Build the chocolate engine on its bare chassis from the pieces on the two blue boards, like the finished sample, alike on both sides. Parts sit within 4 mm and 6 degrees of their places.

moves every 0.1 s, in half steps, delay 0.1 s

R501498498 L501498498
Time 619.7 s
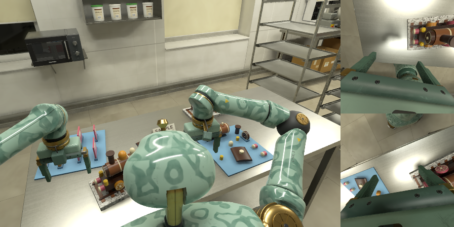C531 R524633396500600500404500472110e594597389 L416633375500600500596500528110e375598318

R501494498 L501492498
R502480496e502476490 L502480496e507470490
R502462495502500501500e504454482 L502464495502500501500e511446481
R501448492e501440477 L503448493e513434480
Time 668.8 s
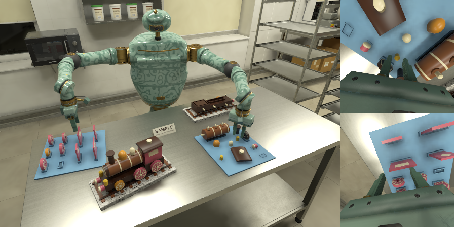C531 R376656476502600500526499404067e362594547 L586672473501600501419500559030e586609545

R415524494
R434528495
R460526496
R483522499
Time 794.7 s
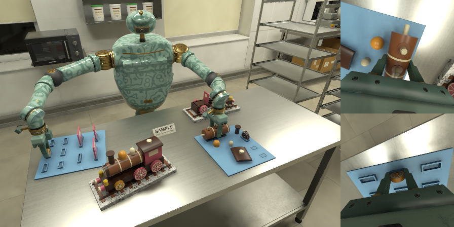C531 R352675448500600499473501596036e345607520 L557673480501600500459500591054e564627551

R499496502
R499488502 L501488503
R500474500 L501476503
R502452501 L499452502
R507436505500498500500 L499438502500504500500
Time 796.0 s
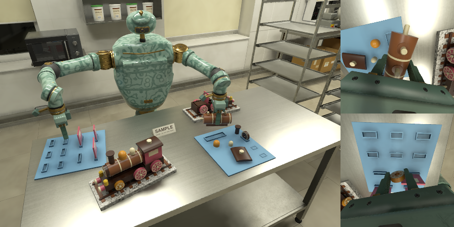C531 R381653458500600499444501583037e344598521 L558655486500600500512500599054e571621555

R606500538501466498500e528490475 L504478526502562501500e521486518
R606504538500466500500 L504478526500560500500e522480519
R606508538500466500500 L503478528500560500500e522480520
R606508538501468498500 L504476526500560500500e520482520
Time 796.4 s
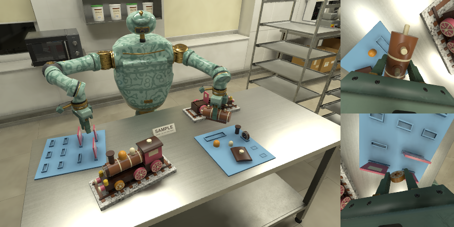C531 R404653466499600499425500566037e351596515 L559652492500600501554499584054e575618559

R605508539501468498500 L504478526500560500500e520482520
R605508539501466498500 L504478526500560500500e519482521
R603508539501466498500 L503480523500552500500e515486520
R603508539500468500500 L502482520500544500500e513484515
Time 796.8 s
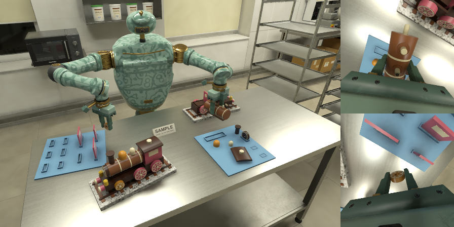C531 R426655474500600500411500546037e363597507 L560648497500600501585499552054e579615563

R606508538498468499500 L501486513500532500500e510486511
R607508536499466497500 L500490509500518500500
R604508537501466498500 L500492504500508500500
R601508538500468500500
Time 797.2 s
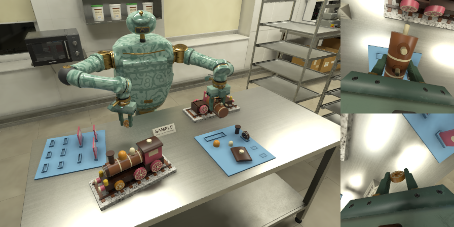C531 R449657482500600500403500523037e381598501 L560646499500600501594499534054e580613564

R604508537498468499500
R604508537499466497500
R606508538501466498500
R602508536501468498500
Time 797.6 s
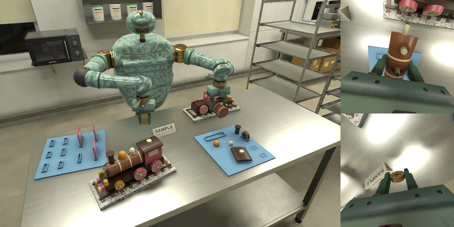C531 R471659490500600500400500498037e402598499 L560646499500600501594499533054e580613564

R592508534500470500500
R577506529498474499500
R554502521499482497500
R534500513499490497500
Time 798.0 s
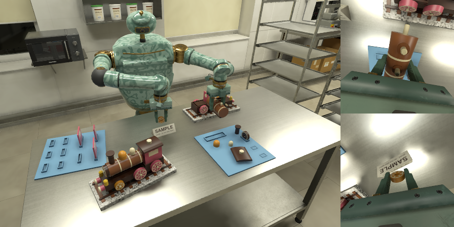C531 R490661497500600500403500477037e418599501 L560646499500600501594499533054e580613564

R515500506
hold
hold
hold
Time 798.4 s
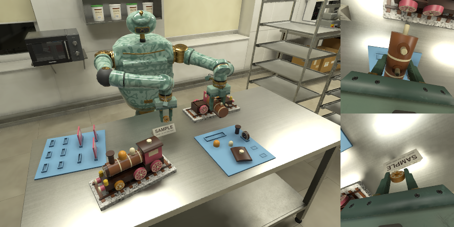C531 R493661498501600499403501475037e420599502 L560646499500600501594499533054e580613564

hold
hold
R497498501
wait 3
B500502501
B499508503
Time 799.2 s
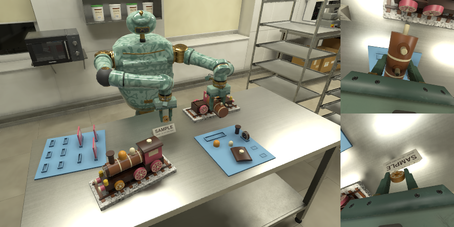C531 R493661498501600499403501475037e420599502 L560646499500600501594499533054e581613564

B499517506
B498526509
B497535511
B497541513
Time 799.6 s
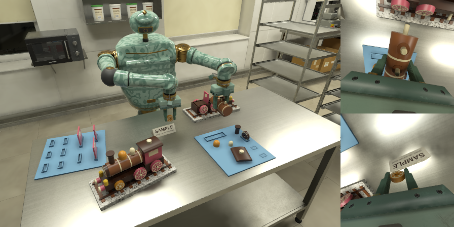C531 R503661501501600500404501473037e433599504 L570646504501600501594499535054e592613571

B497546516
B496551518
B495554518
R499498502 B495556519
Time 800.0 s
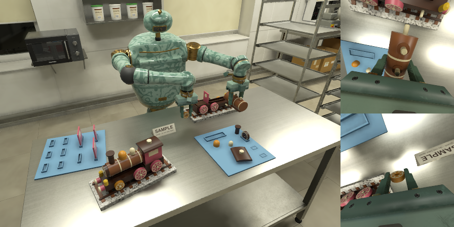C531 R528661511501600500405501468037e458599511 L595646517500600501592499540054e613613585

B495556519
B496553518
B496550517
B496544515
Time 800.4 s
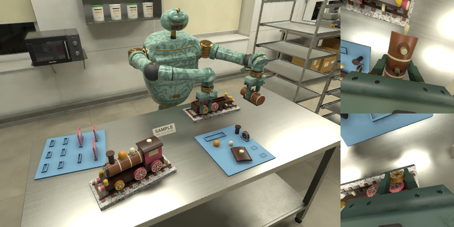C531 R556661523501600500407501463037e486599519 L623646533500600501589499545054e637613602

B497538513
B498532511
B498524508
B499514505
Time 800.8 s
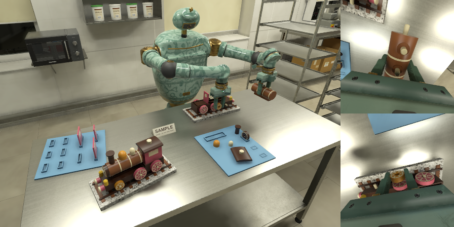C531 R574661532501600500409501460037e502599525 L640646545500600501588499548054e650613613

B500506502
hold
hold
hold
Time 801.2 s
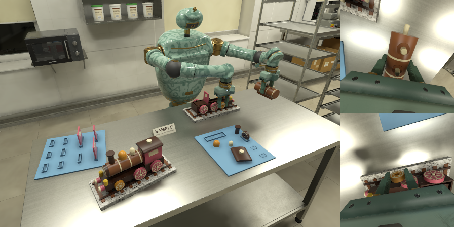C531 R576661533501600500409501459037e504599525 L643646546500600501587499548054e652613614

R501498503
R506498507
R515496515
R530492531
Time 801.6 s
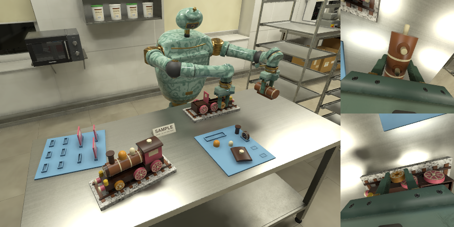C531 R577661534501600500409501459037e506599526 L643646546500600501587499549054e652613614

R543490541
R548494545
R542504538
R526526525
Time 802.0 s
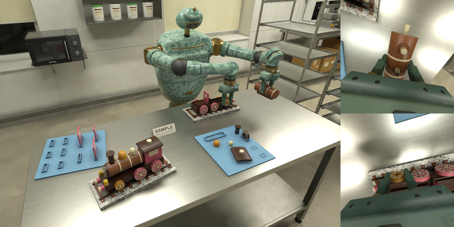C531 R586660542501600500409500459037e515599532 L643646546500600501587499549054e652613614

R512544512
R502540505
R499528502
R497514501
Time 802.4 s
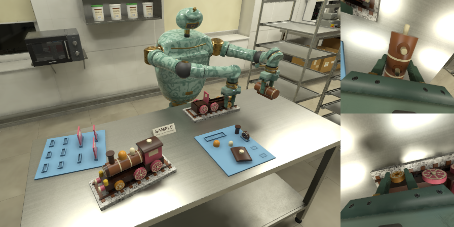C531 R589668544501600500409501459037e517604533 L643646546500600501587499548054e652613614

hold
hold
hold
R498496504500498500500
R497496507
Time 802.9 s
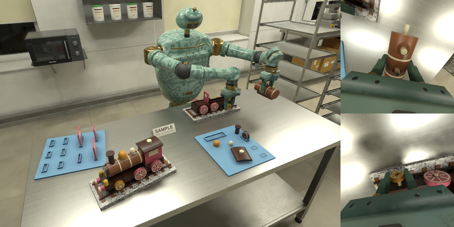C531 R589669544501600500409501459037e517605533 L643646546500600501587499549054e652613614

R493496512
R491498516
R490498518
R492498518
